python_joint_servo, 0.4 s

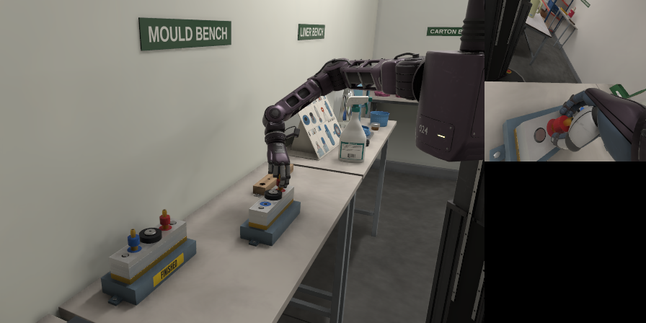R joints 81 81 -109 97 127 -55 -94, 367 -326 120, 3 0 -100, 4 100 0, 32, tips 13 17 104, 20 62 105, 5 62 105, -9 34 55, -18 33 50. Torso joints 755. Base. Camera 703 755 559, -19 -93 -32, -98 19 0
arm.servo_j([1.405, 1.415, -1.901, 1.697, 2.220, -0.954, -1.637])
arm.gripper.move(0.032)
arm.move_thumb(0.013, 0.017, 0.104)
arm.move_index(0.020, 0.062, 0.105)
arm.move_middle(0.005, 0.062, 0.105)
arm.move_ring(-0.009, 0.034, 0.055)
arm.move_little(-0.018, 0.033, 0.050)
torso.move(0.755)
base.move(0.000, 0.000, 0.000)

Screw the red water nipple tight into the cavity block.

arm.servo_j([1.504, 1.158, -2.004, 1.496, 2.171, -1.414, -2.250])
arm.move_ring(-0.009, 0.033, 0.055)
arm.move_little(-0.018, 0.033, 0.049)
